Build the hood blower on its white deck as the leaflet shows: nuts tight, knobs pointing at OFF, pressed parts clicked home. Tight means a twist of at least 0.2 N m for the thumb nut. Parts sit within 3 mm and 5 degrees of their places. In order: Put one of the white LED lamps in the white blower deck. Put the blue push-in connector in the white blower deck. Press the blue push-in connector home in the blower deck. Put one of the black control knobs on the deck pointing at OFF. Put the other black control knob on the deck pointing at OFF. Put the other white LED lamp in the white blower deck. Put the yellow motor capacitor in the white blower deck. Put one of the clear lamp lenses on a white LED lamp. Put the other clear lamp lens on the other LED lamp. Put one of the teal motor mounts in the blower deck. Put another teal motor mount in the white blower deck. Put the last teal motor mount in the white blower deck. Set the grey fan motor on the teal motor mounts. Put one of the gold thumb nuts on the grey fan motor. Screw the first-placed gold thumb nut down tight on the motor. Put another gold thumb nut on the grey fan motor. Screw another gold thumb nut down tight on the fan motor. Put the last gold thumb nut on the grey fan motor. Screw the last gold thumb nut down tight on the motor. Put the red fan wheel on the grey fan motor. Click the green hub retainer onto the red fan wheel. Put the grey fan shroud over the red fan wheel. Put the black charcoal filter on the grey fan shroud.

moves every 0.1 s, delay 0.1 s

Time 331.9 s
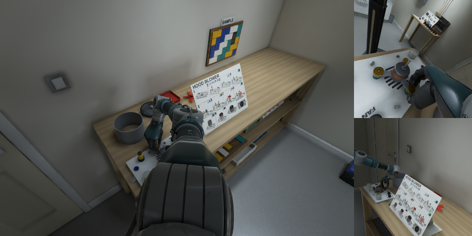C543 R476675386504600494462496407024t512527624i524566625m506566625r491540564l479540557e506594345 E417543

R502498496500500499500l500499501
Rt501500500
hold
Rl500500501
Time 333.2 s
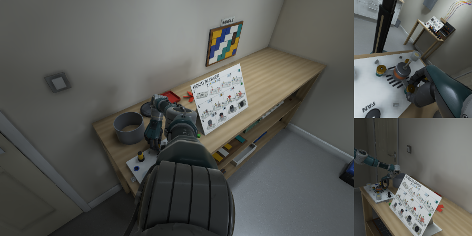C543 R476674387505600493467495406019t515531624i524565625m506565626r491540566l479539559e503594346 E417543

Rt504535483i498483494m499481491l500500497
R501497496501505500500t503531486r500500497
R501497495501513499500t502523491i498488496m500485494r500500497l501501498
R502497495501518499500l501501498
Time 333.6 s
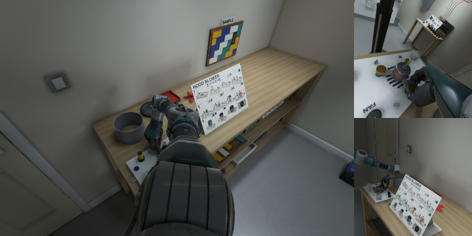C543 R476674387505600493462496408014t515534623i524563624m506564625r490540562l479540556e505594345 E417543

R502497496501519499500t503525490i498490497r500500497l501501498
R501497496501519499500t505528488i498488496m500483493l500500498e524496498
R501497496501519499500t507532485i497487495m499481491r500501497l500500498
R501497496501519500500t509535482i497485494m499480490l500500498
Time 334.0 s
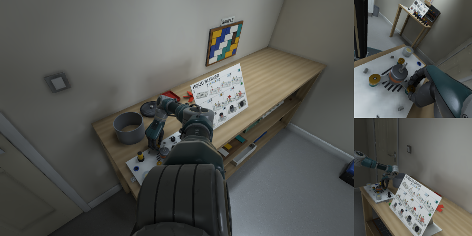C543 R476674386506600493438498421014t511534623i524561624m506564625r490540559l479540554e516593344 E417543

R500497496501519500500t511535482r500501498l500501498
R499497496501519499500r500501499
R499497496501519499500t514534483m500480490r500501499
R499497496501519499500t516535483i496488495r500501499
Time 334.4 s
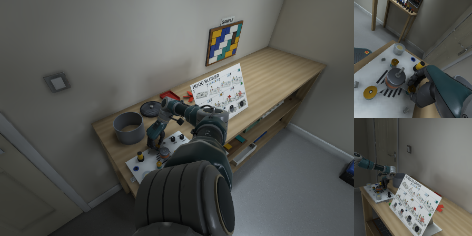C543 R477674385506600493419500441012t507535622i525559624m505564625r490541557l478541551e527592342 E417543

R499497497501519499500
R499497497501516499500t519535482m499479490r499501499e513497495
R499497498501511500500
R498497498501508500500t521536481
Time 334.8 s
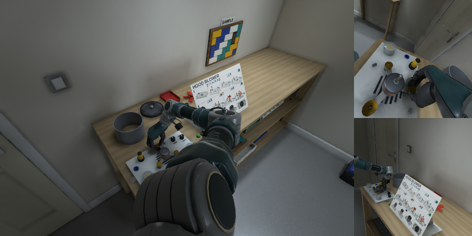C543 R477674385506600493408503462012t505535622i524558624m504564625r490542556l478541551e535592339 E417543

R500499498500498500500
hold
Rt522535481i497488495r500501500
hold
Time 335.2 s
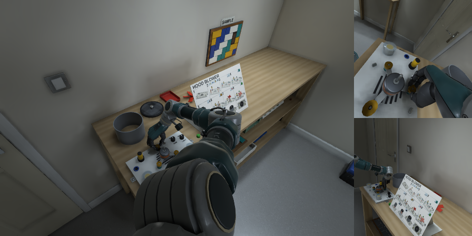C543 R477675385505600493408502461012t507535622i524559624m502564625r490542556l478541551e536592339 E417543

hold
R500499498500500500500
hold
Rt519536481i497485494
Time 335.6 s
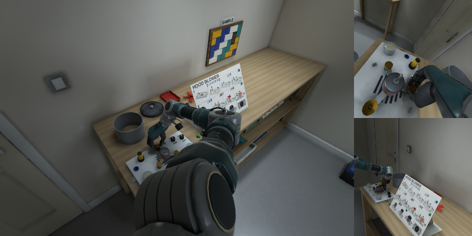C543 R477675385505600493408502461013t510534623i523560624m502564625r490543556l478541551e535592339 E417543

hold
Rt514526489i498489496m503485493
R499499497500499500500t504508498i499497499m501496499
R499499497500497500500t500499500i500501500m499500500
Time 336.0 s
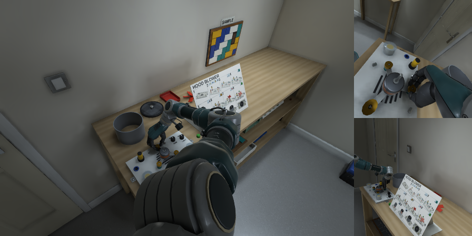C543 R477675385505600493408502460013t510534623i524561624m503564625r490543556l478541551e535592339 E417543

Rt500499500i500502500m499501500
Rt501499500i500503500m499502500
Rt501499499i500503500m500503500
Rt502494500i500506501m500506500r500499502l500499501
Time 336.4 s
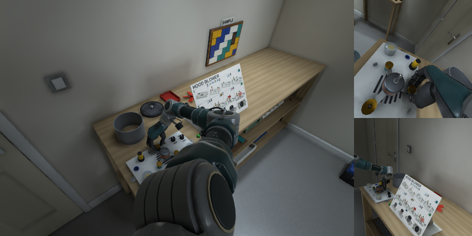C543 R477674385505600493409502458019t509530624i524563624m502566625r490543556l478541551e535592340 E417543

Rt505493500i500506501m503504500r500497503
Rt505494501i500503501m503501500r500498506l501498505
Rt503498501i500501500m503499500r500499505l501499504
Rm502499500
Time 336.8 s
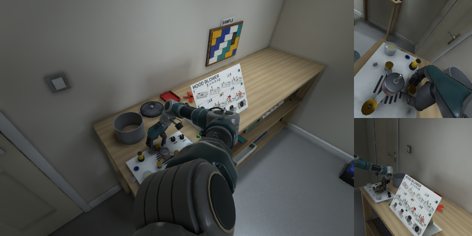C543 R477674385505600493409502458031t514523624i524569626m504570625r490540561l478540554e534592340 E417543

R501499498t501501500i500501500r500500502l500500502
Rm501500500r500500502
Rr500500502l500500502
R500499499r500500502
Rr500500502l500500502
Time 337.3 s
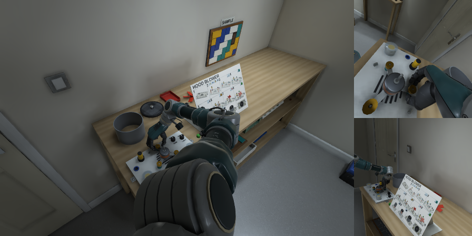C543 R477675385505600493409502458030t515524624i524569625m506569625r490541565l478539558e535592340 E417543

hold
R500489499500501500500l501500501
R500474500501503500500t500499500i500501500m500501500
R501461506502507500500
R503456515502511500500
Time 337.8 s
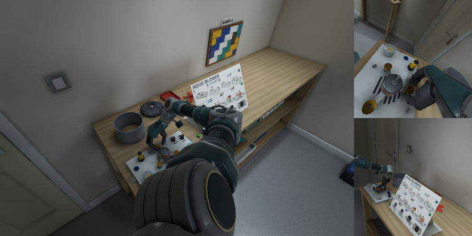C543 R477670386505600493408502460030t515524624i524570625m506569625r490541566l479539559e537589340 E417543

R503455522502514501500e508492499
R502456526502516501500e504502496
R502458526503517501500e500506498
R502460525503516500500e498501501
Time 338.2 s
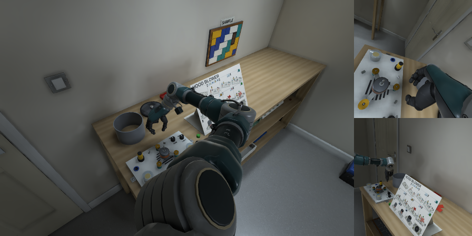C543 R478651395503600496402502479032t515523624i524570625m506570625r490541566l479539559e543586339 E417543

R502465522502513500500e494500504
R501471519502510500500e491501505
R501477514502507500500
R500483510501505499500
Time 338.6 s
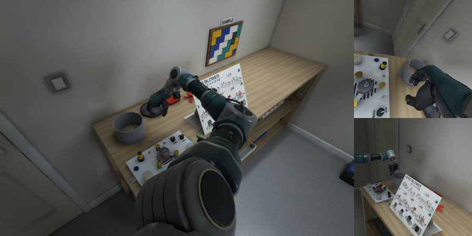C543 R478637405501600498400501497032t515523624i524570625m506570625r490541566l479539559e542586339 E417543

R500489505501503499500
hold
hold
hold
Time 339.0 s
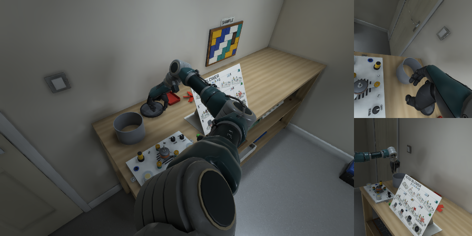C543 R478631409502600500400502503032t515523624i524570625m506570625r490541566l479539559e541585340 E417543

hold
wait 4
B497497502
B491492505
R500500499 B484486509
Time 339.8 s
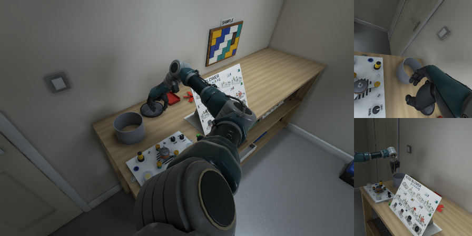C543 R479631409502600500400502503032t515523624i524570625m506570625r490541566l479539559e542585340 E417543

B478481513
B473477516
B468472519
B464468521
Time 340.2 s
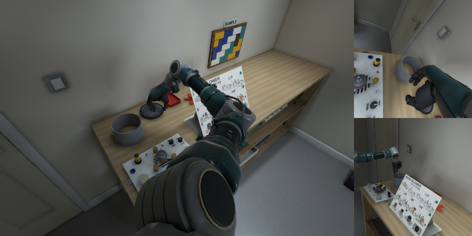C543 R479632409502600500400502503032t515523624i524570625m506570625r490541566l479539559e542585340 E417543

B460464524
B457461526
B454459528
B452457529
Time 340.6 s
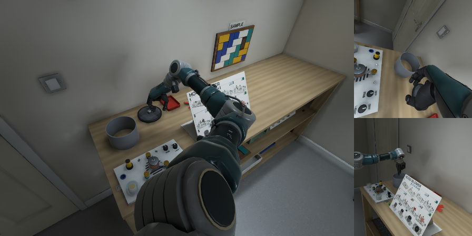C543 R478632409502600500400502503032t515523624i524570625m506570625r490541566l479539559e541585340 E417543

B451455530
B450454531
B450455531
B450455531
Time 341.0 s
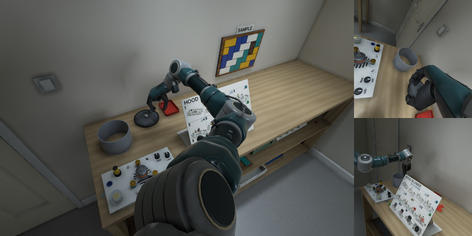C543 R478631409502600500400502503032t515523624i524570625m506570625r490541566l479539559e541585340 E417543

B452457529
B454459528
B457461526
R498499498 B460464524
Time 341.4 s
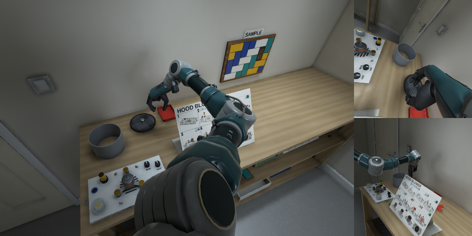C543 R478632409502600500400502503032t515523624i524570625m506570625r490541566l479539559e541585339 E417543

B464468522
B469472519
B474477516
B479482512
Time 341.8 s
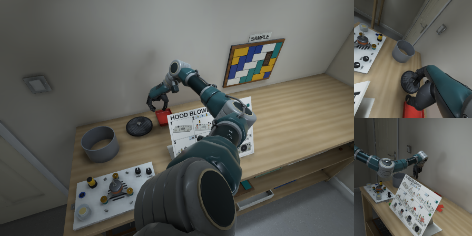C543 R478631408502600500400502503032t515523624i524570625m506570625r490541566l479539559e541585339 E417543

B484487509
B491492506
B496497503
B496498502
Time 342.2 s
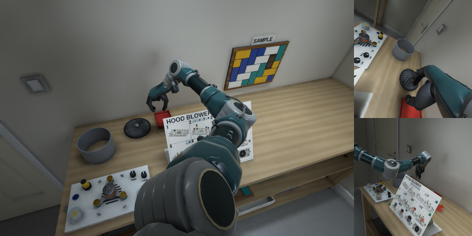C543 R478631408502600500400502503032t515523624i524570625m506570625r490541566l479539559e541585339 E417543

B491497504
B483495508
B476492511
B469489514
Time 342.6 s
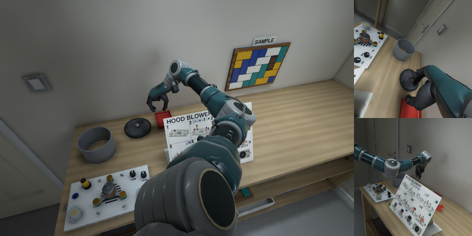C543 R479631409502600500400502503032t515523624i524570625m506570625r490541566l479539559e543585340 E417543

B464487516
B459486519
B455484522
B450482524
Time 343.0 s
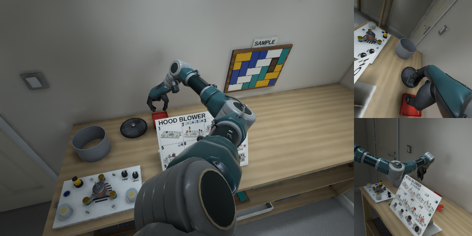C543 R478632409502600500400502503032t515523624i524570625m506570625r490541566l479539559e541585340 E417543

B447481525
B444480526
B442479528
B440479529
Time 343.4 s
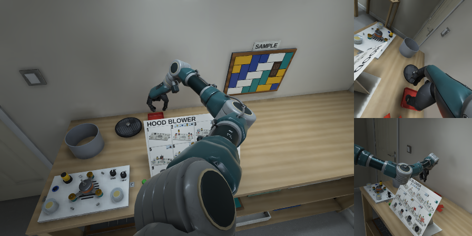C543 R478632409502600500400502503032t515523624i524570625m506570625r490541566l479539559e541585340 E417543

B439479529
B439478529
B440478529
B442479528
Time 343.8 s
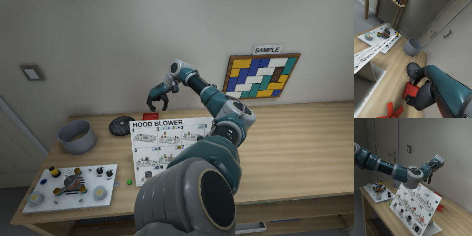C543 R478631409502600500400502503032t515523624i524570625m506570625r490541566l479539559e541585340 E417543

B444480526
B446481525
B450482524
B454484522
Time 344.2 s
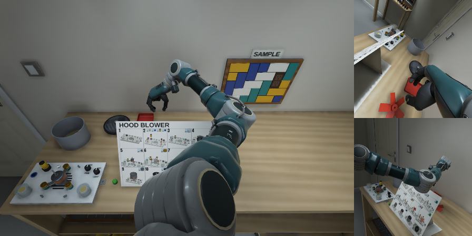C543 R478631409502600500400502503032t515523624i524570625m506570625r490541566l479539559e541585340 E417543

B459486519
B464488517
B470489515
B476492512
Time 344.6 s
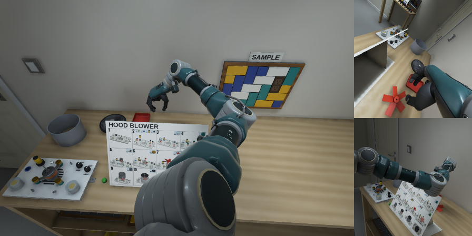C543 R478631409502600500400502503032t515523624i524570625m506570625r490541566l479539559e541585340 E417543

B483494508
B489497505
hold
hold
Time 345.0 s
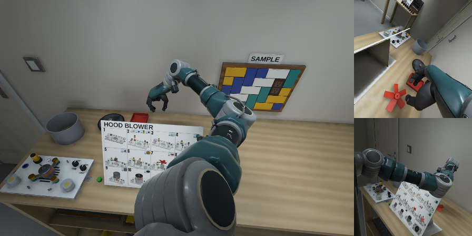C543 R478631409502600500400502503032t515523624i524570625m506570625r490541566l479539559e540585340 E417543

hold
hold
hold
hold
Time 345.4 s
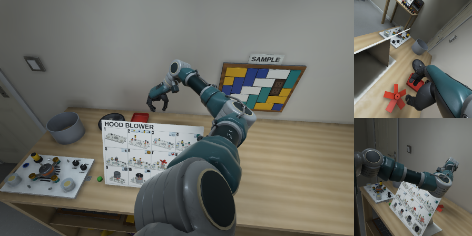C543 R478631409502600500400502503032t515523624i524570625m506570625r490541566l479539559e542585340 E417543

hold
hold
R497513500
R494528501
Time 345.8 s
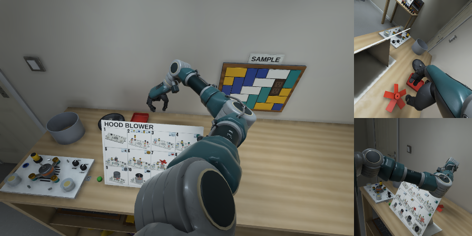C543 R478631409502600500400502503032t515523624i524570625m506570625r490541566l479539559e541585340 E417543

R492539502
R491542503500499501500
R492541502
R492537502
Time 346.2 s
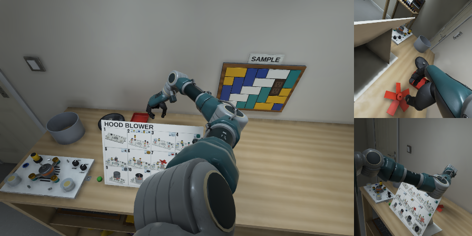C543 R475647410502600500400502503032t515523624i524570625m506570625r490541566l479539559e536589340 E417543

R494532501
R495526500501499500500
R496520499
R497514499
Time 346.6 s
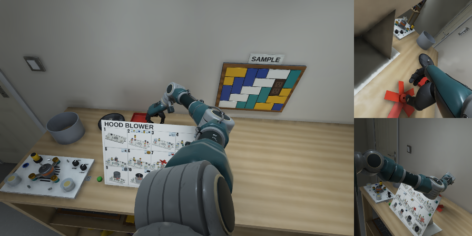C543 R473661411501600500400501502032t515523624i524570625m506570625r490541566l479539559e528594341 E417543

R499507499
hold
hold
hold
